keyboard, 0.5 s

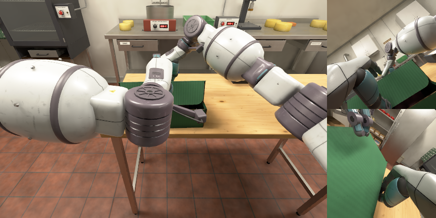R 12 349 636, 0 100 0, -100 0 1, 0, tips 21 50 152, 30 65 154, 6 64 154. L -5 250 452, 0 71 71, 0 71 -71, 92, tips 21 -3 154, 30 -115 155, 6 -115 154. Base. Head 0 37. Camera 412, 0 60 80, 100 0 0

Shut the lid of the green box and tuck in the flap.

L> f2 w3 k2 x1 thumb 0 2 -1
